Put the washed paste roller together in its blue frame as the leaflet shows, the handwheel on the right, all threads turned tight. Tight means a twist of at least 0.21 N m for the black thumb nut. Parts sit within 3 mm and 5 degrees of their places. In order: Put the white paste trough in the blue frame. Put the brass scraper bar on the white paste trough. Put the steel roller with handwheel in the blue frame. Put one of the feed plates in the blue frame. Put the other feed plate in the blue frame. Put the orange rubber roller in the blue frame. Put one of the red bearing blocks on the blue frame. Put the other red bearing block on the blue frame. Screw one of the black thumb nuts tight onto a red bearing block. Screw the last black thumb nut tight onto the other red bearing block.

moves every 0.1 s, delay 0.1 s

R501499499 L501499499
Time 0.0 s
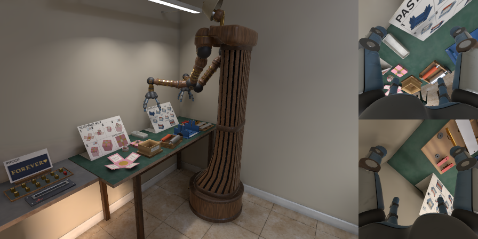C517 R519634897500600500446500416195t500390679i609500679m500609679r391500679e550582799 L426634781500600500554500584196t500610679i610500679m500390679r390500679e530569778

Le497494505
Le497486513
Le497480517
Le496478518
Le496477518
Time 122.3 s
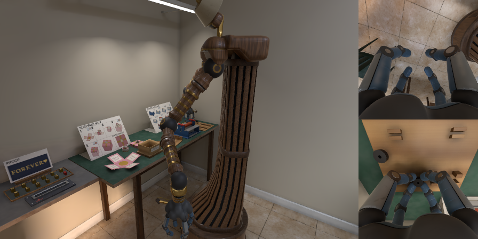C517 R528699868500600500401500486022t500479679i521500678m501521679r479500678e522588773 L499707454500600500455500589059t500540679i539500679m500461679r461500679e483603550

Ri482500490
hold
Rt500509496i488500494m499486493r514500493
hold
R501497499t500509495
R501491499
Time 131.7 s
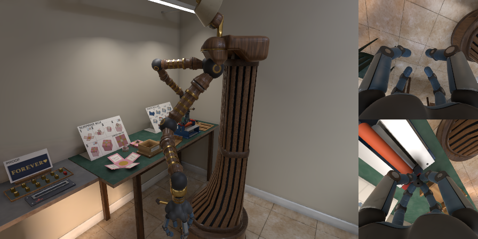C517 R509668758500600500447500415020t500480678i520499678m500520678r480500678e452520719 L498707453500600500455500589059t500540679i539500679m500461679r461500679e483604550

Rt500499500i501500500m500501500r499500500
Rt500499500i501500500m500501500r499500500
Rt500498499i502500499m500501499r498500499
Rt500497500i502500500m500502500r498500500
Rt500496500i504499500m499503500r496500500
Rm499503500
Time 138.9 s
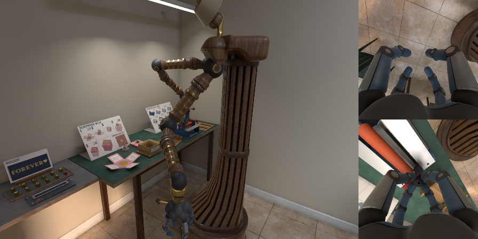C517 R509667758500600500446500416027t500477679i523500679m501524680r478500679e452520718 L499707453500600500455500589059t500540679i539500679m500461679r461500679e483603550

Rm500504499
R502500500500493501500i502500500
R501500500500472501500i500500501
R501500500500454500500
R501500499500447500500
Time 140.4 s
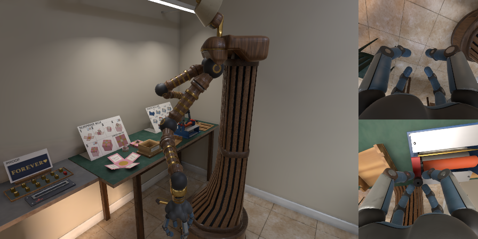C517 R509667758501600501599499514036t500473679i528500679m500528678r472500679e465569668 L498707453500600500455500589059t500540679i539500679m500461679r461500679e483603550

R502501501500446501500
R502500501500446501500
R502500501499447501500
R501501501499447501500
R501501502500446501500
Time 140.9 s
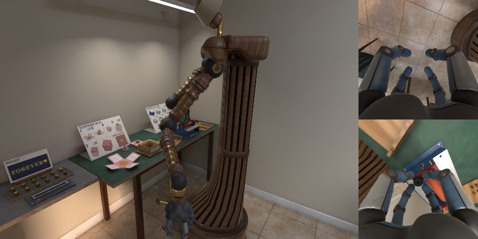C517 R509667758501600500537499593036t500473679i528500679m500528678r472500679e488594657 L499707453500600500455500589059t500540679i539500679m500461679r461500679e483603550

R502501501500446500500
R502500501499446500500
R501500501499446501500
R501501501499447501500e550528509
R501501501499447500500
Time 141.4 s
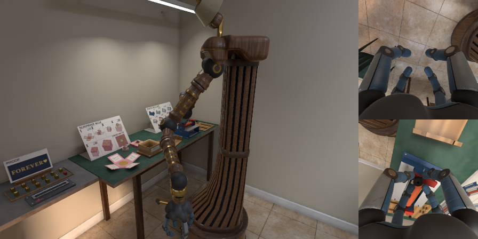C517 R509667758500600501438500578036t500473679i528500679m500528678r472500679e515613655 L499707453500600500455500589059t500540679i539500679m500461679r461500679e483603550

R502500502499446500500t500504500i495500500m500497501r505500500
R502500502499446501500t500509500i490500500m500492501r510500500
R501500501499460501500t500512500i487500500m500488500r512500500
R501500501499502500500t500501500i497500499m500497499r503500499e501501501
R501500501500539500500t500504496i491499494m500493495r507500495e476491493
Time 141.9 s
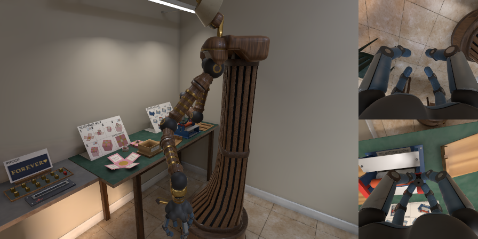C517 R509667758500600500400500494024t500479680i522500680m500522680r479500680e537623661 L499707453500600500455500589059t500540679i539500679m500461679r461500679e483603550

R501501501500554501500t500510492i483499488m499485490r516499489
R501500501500555501500t500514491i478500486m499481488r521499487
R501499501500555500500i479500488m499483490r519499489e454477490
R501499501500555500500r519500489
R501498501500554500500t500512493i480500489m500484491
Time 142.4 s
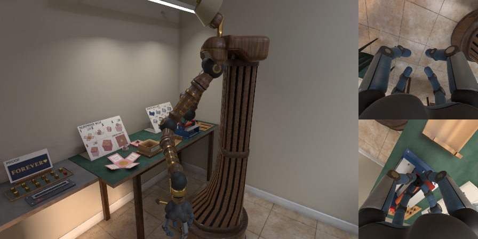C517 R509668758500600500434500575020t500480677i520500678m500520677r480500678e517614656 L498707453500600500455500589059t500540679i539500679m500461679r461500679e483603550

R501498501501554499500
R500498501501554499500
R501498501500554500500e453462505
R501498501500554500500
R501498501501554499500
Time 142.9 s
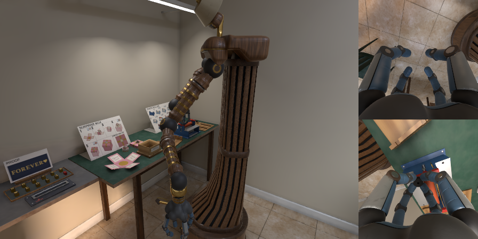C517 R509668758499600499533501595021t500480677i520500678m500520677r480500678e489595657 L498707453500600500455500589059t500540679i539500679m500461679r461500679e483603550

R501498501501554499500
R501498501500554500500
R501498501500554500500i480499488
R501498502500554499500
R501498501500554499500
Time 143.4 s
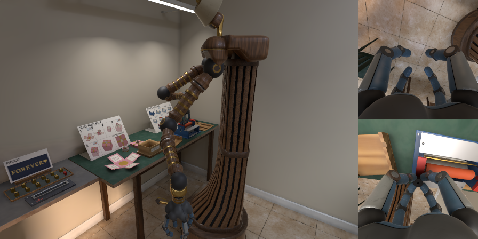C517 R509668758499600500598501519020t500480677i520500678m500520677r480500678e466571668 L498707453500600500455500589059t500540679i539500679m500461679r461500679e483603550

R501498501501554499500
R501498501500554499500i481498488m502485491r520499488
R501498501500554500500
R501498502500554500500
R501498501500554499500
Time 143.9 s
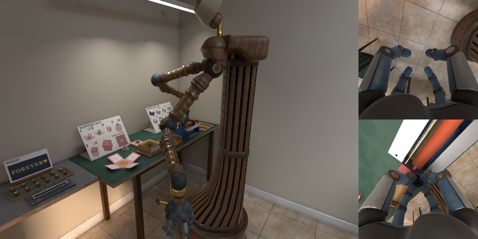C517 R509668758499600500565500424021t500480677i520500678m500520677r480500678e454547688 L498707453500600500455500589059t500540679i539500679m500461679r461500679e483603550

R501498501500554499500
R501498501500553500500t500508496i487499493m500490495r513499493e498461542
R501498501500553500500t500502499i497500499m500497499r503500499
R501497501500547499500t500499500i501500500m500501500r499500500
R501498501499527499500t500498500m500501500r498500500
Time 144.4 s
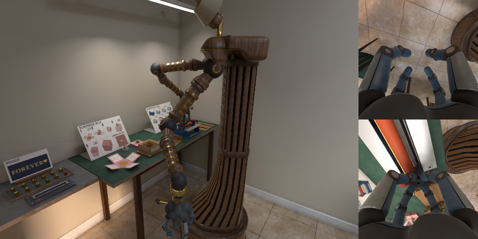C517 R509668758499600501468500405022t500480677i521500678m501521678r480500678e451526712 L498707453500600500455500589059t500540679i539500679m500461679r461500679e483604550

Ri501500499m499501499r498499499
R501499500500500500500t500497500i501500499m499501499r498499500
Ri502500499m499501499r497499500
Rm499501499r498500500
hold
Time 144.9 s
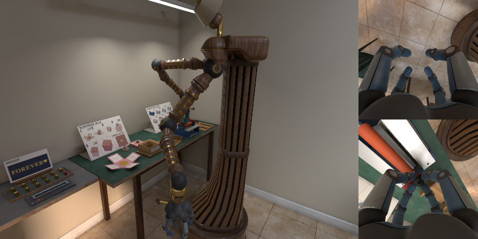C517 R509667758500600501446501416029t500476677i524500678m501525678r477500678e452520718 L498707453500600500455500589059t500540679i539500679m500461679r461500679e483604550

Rt500499500i502500500m500501500r497500500
R502500499t500498501i502500501m500502501r497500501
Rt500497501i502500501r497500501
R501500499m500502502
hold
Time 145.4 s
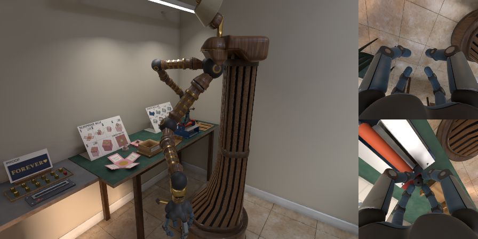C517 R509667758500600500446500416033t500474678i527500678m500526678r473500679e452520718 L498707453500600500455500589059t500540679i539500679m500461679r461500679e483604550

hold
R501500501500477500500i501500500
R501500501500454500500
R501500500500446500500e497540447
R501500500500446500500
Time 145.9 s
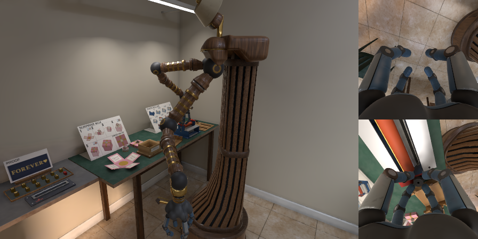C517 R509667758500600500489500401035t500473678i527500678m500528679r473500679e451527709 L499707453500600500455500589059t500540679i539500679m500461679r461500679e483604550

R501500500500446501500
R501501501500446501500
R502501501500446500500
R502501501500446500500
R501500501500446501500
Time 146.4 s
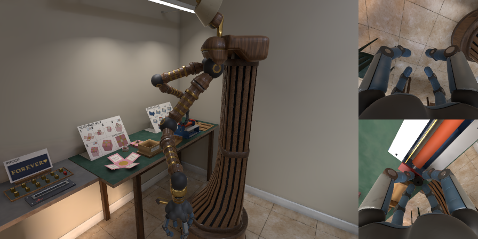C517 R509667757501600500581499441035t500473678i528500678m500528679r473500679e455550683 L499707453500600500455500589059t500540679i539500679m500461679r461500679e483603550

R501500501500446501500
R502500501500447501500
R501501501500447501500
R502501501499446501500
R501501502499446501500
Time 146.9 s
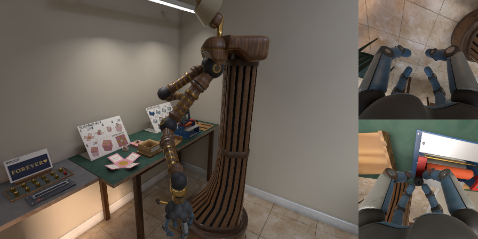C517 R509667757501600501591499540035t500473678i528500678m500528679r473500679e469574665 L499707453500600500455500589059t500540679i539500679m500461679r461500679e483603550

R501501502500446501500
R502500501500446501500
R502500501499447500500
R502501501499447500500e549540493
R501501501499446501500
